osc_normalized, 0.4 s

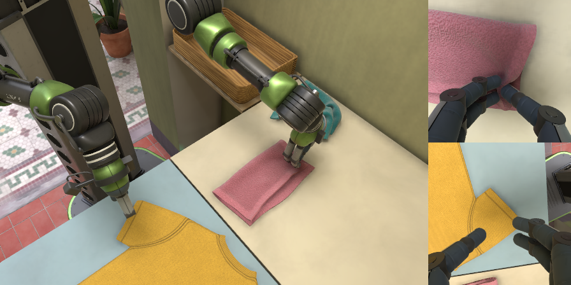R 331 -228 113, 0 0 -100, -91 42 0, 33, tips 0 -26 145, 12 24 147, -12 24 146. L 582 136 32, -2 -7 -100, 26 96 -8, 0, tips 0 10 147, 12 -6 148, -12 -6 148. Base. Camera 683 -412 776, -33 51 -79, 84 54 0

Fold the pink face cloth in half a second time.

[0.000, 0.000, 0.000, 0.000, 0.000, 0.000, 0.48, 0.000, 0.000, 0.000, 0.000, 0.000, 0.000, 0.000, 0.000, 0.000, 0.015, -0.049, 0.213, 0.000, 0.000, 0.000, 1.00, 0.000, 0.000, 0.000, 0.000, 0.000, 0.000, 0.000, 0.000, 0.000, 0.000, 0.000, 0.000]
